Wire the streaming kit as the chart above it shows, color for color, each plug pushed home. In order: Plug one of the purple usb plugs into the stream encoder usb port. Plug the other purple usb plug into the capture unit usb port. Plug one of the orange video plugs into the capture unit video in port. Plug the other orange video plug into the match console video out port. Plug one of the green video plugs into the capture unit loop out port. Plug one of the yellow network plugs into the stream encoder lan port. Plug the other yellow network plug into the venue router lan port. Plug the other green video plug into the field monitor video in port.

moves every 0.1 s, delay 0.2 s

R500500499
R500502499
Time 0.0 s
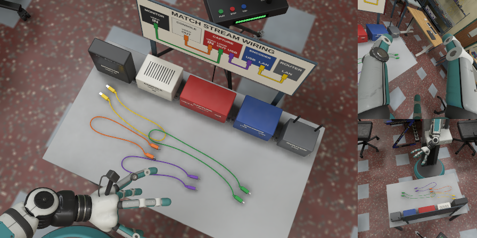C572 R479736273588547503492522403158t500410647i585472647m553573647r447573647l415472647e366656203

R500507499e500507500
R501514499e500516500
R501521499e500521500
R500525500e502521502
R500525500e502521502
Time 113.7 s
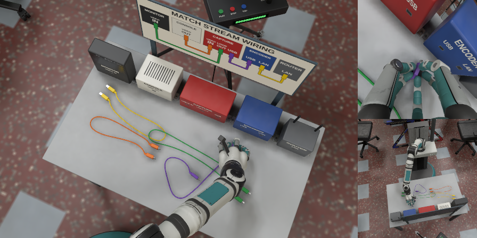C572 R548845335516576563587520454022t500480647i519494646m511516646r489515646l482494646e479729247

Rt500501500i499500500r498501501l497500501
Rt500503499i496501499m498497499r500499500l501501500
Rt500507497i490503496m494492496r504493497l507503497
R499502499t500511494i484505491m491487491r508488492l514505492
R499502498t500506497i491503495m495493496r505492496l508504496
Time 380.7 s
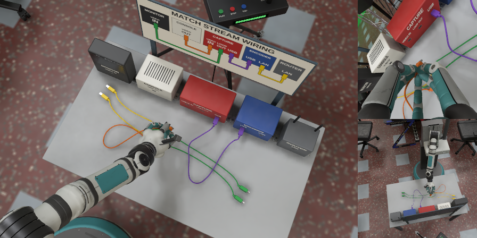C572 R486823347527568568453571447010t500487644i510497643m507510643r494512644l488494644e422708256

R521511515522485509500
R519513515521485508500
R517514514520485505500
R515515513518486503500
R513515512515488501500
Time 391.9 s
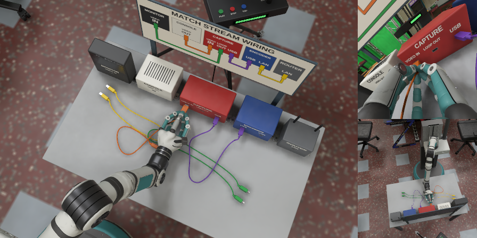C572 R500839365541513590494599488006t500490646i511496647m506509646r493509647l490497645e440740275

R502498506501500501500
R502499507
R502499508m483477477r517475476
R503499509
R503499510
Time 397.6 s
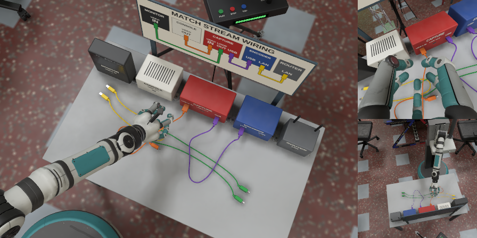C572 R481814355548571551487564424042t500471646i527491646m517524646r483523646l472491646e396705265

R491508483484524502500
R492513483483524506500
R494520483482524508500
R495525484483523508500
R496529487485519508500
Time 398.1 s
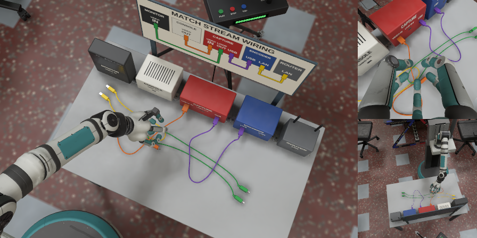C572 R477819345557582507453540421042t500471646i527491646m517524646r483523646l472491646e394709274

R499530490488515506500
R501527492492509504500
R502520495496504502500
R502510497
hold
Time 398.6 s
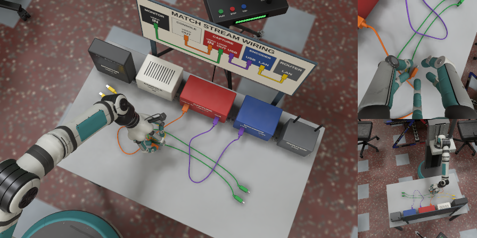C572 R476834339545586475430517431042t500471646i527491646m517524646r483523646l472491646e401723285

hold
hold
R502502494500499501500
R503504490
R503508492
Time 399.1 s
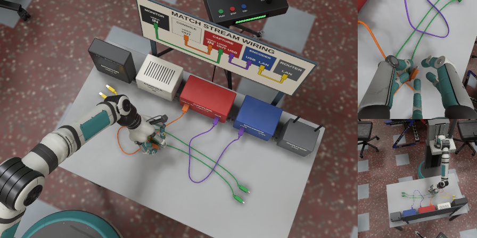C572 R476836338545586474430516431042t500471646i527491646m517524646r483523646l472491646e401723285

R501510497t500502500i499501500m499499500r501499500l501500500
R499509500i498501499m499498499l502501499
R499506500t500505499i494502498m496494498r504495498l507502498
R498503500t500502500i498501500m499498500r501499500l502501500
R498502500t500503500i497501501m498498501r502498501l503501501
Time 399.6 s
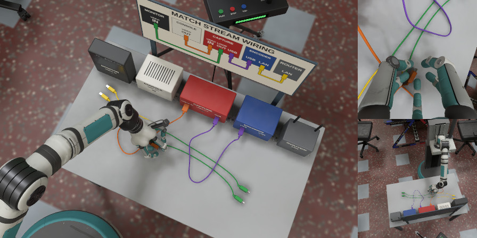C572 R477841336544586474430516431037t500474646i525492646m516522646r484521646l475492646e403725286

Rt500501500i500500501m500500501r500500501l500500501
Rt500505498i494502497m496495497r504495497l506502497
Rt500502500i498501500m499498500r501498500l502501500
Rt500499500i500500501m500500501r500500501l500500501
Rt500501499i498501499m499498499r501497499l503501499
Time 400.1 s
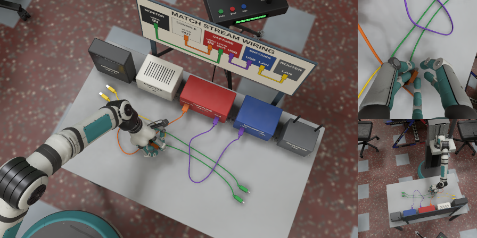C572 R476842336544586474430516431028t500478646i521493645m513518645r487518646l479493646e403725286

Rt500505498i492502496m495493496r505493496l508503496
Rt500507497i491503495m494492495r506491495l510503495
Rt500505498i493502497m496494497
Ri497501499r502494498l505504498
Rm499499500l503504498
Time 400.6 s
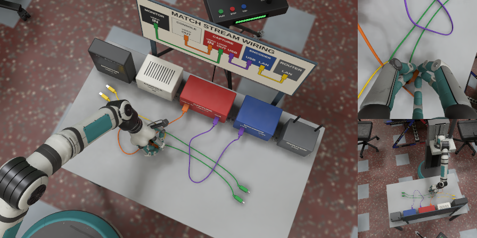C572 R476842336544586474430516431015t500484643i513496642m508511642r493515643l485492643e403725286

hold
hold
Rt500500501
R501499497500501500500
R502499494500502500500
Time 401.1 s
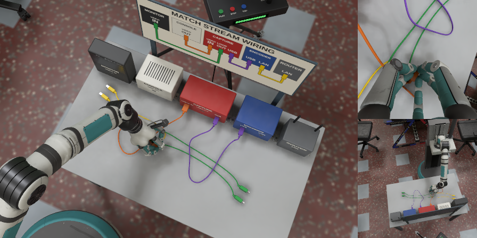C572 R476842336544586474430516431014t500484643i513496642m508511642r493515644l486492643e403725286

R505499489500504500500
R507499485500505500500t500495503i507498505m505506505r494502503l494502504
R510499482500506500500r493503504l493502505
R511499480500507500500r493503503l493502504
R510499480500508500500i503499501r495501502l496502502
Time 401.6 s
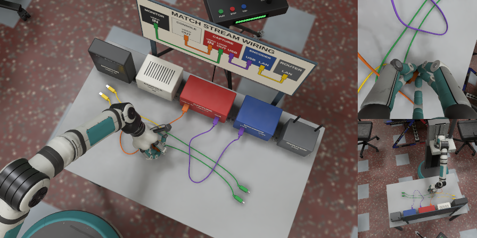C572 R479842331542586471425515436023t500481646i517494645m511515646r489517646l481492647e405725284

R509500481500508500500m500501500
R508500484500506500500l499502500
R506499488500504500500t500499500i502499500m501502500r499500499l499501499
R503499493t500496500i503499500m502503500r499502499l497500499
R501499497t500499500i501500500m501501500r500500499l499500499
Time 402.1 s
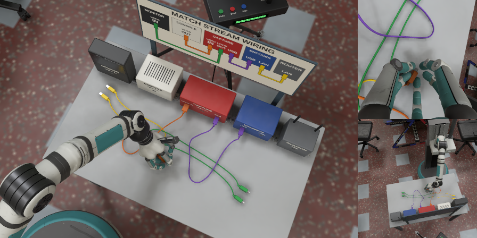C572 R484842322538586466418515445028t500479647i520493646m512517647r484519648l477494648e408725282

R501498499t500496500i504499500m502503500r499502499l497499499
Rt500496500i504499500m503504500r499503499l498498499
R500498499r500503499
Rr500502500
hold
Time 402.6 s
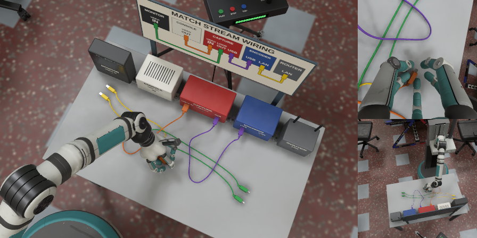C572 R485841321538586466418515445038t500473647i525492646m516521646r484522646l474492647e408724281

hold
R496499501498503497500
R493499504495506494500m500499500r500499500l501500500
R491501507493507492500
R491502508492507492500t500501500i499500500m499499500r501499500
R492503507492506492500t500503499i496501499m497497499r503497499l504501499
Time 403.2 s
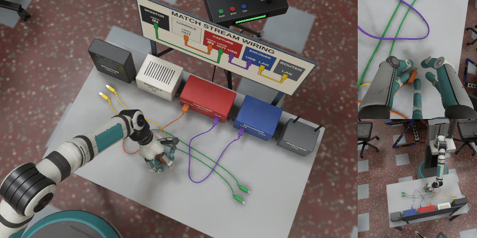C572 R483841322541582460416518449039t500473647i526492646m516522647r484522647l474492646e407728285

R493503506493505493500t500501500i499500500m499499500r501499500l501500500
R495504503t500504500i497501500m498497500r502497500l504501500
R497505502498501499500t500502499i497501499m498497499r502497499l503501499
R499504500t500501500i500500501m500499500r500499500l500500501
R499503500t500502500i498501500m498498500r502498500l502501500
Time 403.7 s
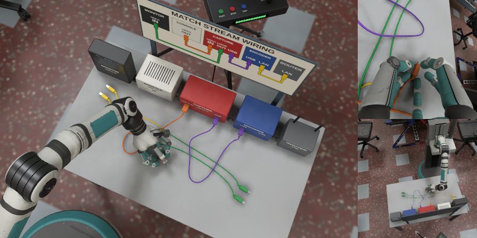C572 R479843326545572448414521454031t500476646i522493646m514519646r486519646l478493646e406735292

R498501499t500503501i497501501m498497501r501497501l502501501
R498502499t500504500i495501500r501497501l503502501
Rt500505500i495501500m497496500r501497501l503502501
Rt500505500i495502500m497496500r502497501l503502501
R500500499t500504501i496502500r501497501l503502501
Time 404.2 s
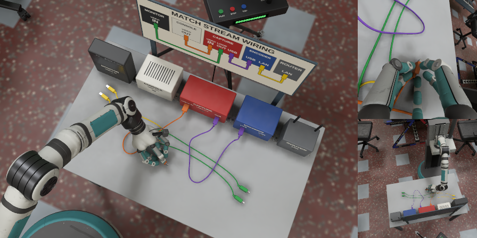C572 R479844326545572447414521454022t500481646i518494647m512516647r490515646l483494646e406736292

Rt500503499i495502498m496495498r502496498l504502498
Rt500507496i489503494m493490494r506490494l510505494
Rt500501500i499500500m499500500r500498500l501502500
R500499499m501502501r499498500
R500497499t500502499i496501498m499498499r501496498l503502498
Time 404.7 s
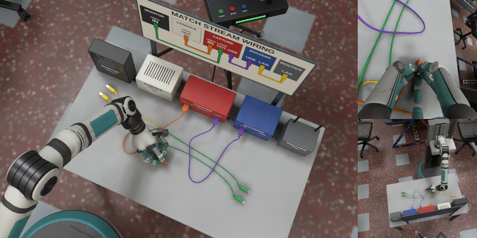C572 R479844326545572447414521454012t500485646i514495646m507510645r493513646l486494646e406736292

R500493499t500507496i490503495m494492495r505490494l510505494
R500489499t500506497i492503496m495493496r505491495l509504495
R500484499t500503499i496501498m497496498r502494497l505503498
R500481499l504503498
R500480499t500502499i498501499m498497498r501495498l503503498
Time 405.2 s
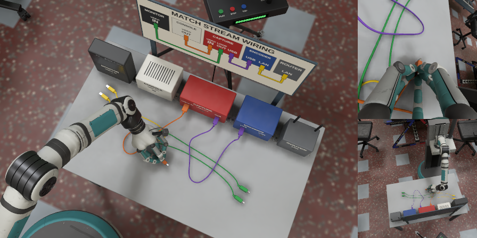C572 R479841326545572447414521454011t500487646i511496645m507510646r493513646l488494646e405734291

R500481499
R500487499t500502499i499501499m498498499l503503498
Rt500501499i499501500m499498499r500496499l502502499
Ri500501500
Rm499499499l501502499
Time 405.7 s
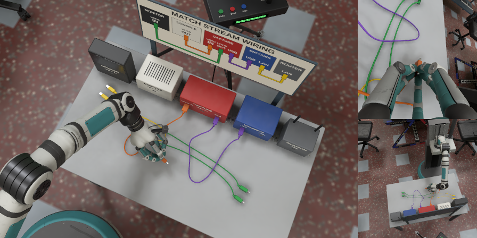C572 R479833326545572447414521454012t500486646i511496645m507510646r493513646l487494646e404730289

Rt500501500r500497499
Ri501500500m499499500l501502499
hold
R500500498
hold
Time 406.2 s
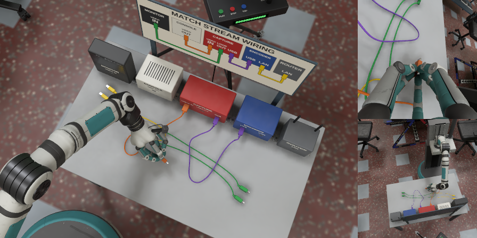C572 R479833326545572447414521454012t500486646i512496645m507511646r493513647l487494646e404730289

hold
hold
R499488502506494500500
R497479506513488499500m500499499
R495476509518483499500
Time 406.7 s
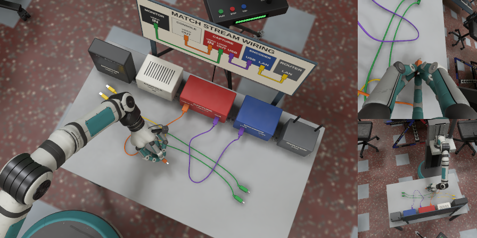C572 R479831327548575454416524451012t500486647i513496646m507511647r493513647l487494646e403727288

R495482512520481499500
R495486515521480500500
R495490517522481500500
R495493519522481501500
R495495520523481501500
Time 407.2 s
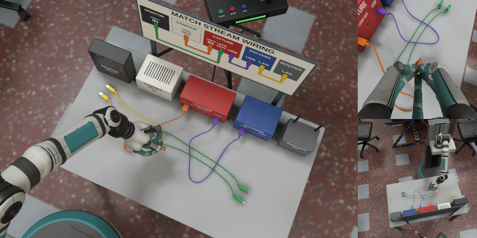C572 R476824335557582497434544439012t500486647i513496646m508511646r493513647l487494646e394708272

R495497521523482503500
R494500521521483505500
R495501517517486505500
R498501511512490503500
R500500509510492502500
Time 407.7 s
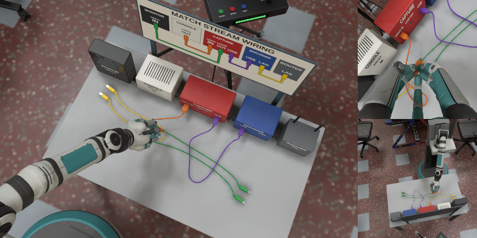C572 R473823347546577544450563441012t500486647i513496646m508511646r493513647l487494646e395704265

R498502513514490503500
R496505518518487505500
R496507520519485507500
R496508521519484509500
R496509521519484509500
